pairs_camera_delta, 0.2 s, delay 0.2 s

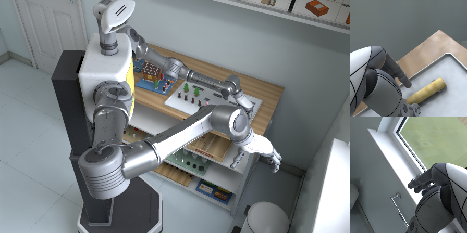R 245 147 975, -4 72 69, 100 1 5, 104, tips 9 -10 133, 25 112 135, 7 113 135, -11 113 131. L 391 12 1791, -4 72 69, -87 -37 34, 19, tips 15 -26 134, 16 -75 135, 7 -47 80, -11 -44 71. Base. Camera 1265, 4 -72 -69

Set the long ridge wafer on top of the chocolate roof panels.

R: position x=+0 y=+0 z=+0 rotation rx=-0.1 ry=+0.0 rz=+0.0 thumb thumb_x=+0 thumb_y=+0 thumb_z=+0 | L: position x=+0 y=+11 z=+10 rotation rx=-0.3 ry=-0.1 rz=-0.5 grip=-1 thumb thumb_x=+0 thumb_y=+0 thumb_z=+0 index index_x=-1 index_y=+0 index_z=+0 middle middle_x=+0 middle_y=+0 middle_z=+1 ring ring_x=+0 ring_y=-1 ring_z=+0 | base forward=+0 left=+0 turn_left=+0.0
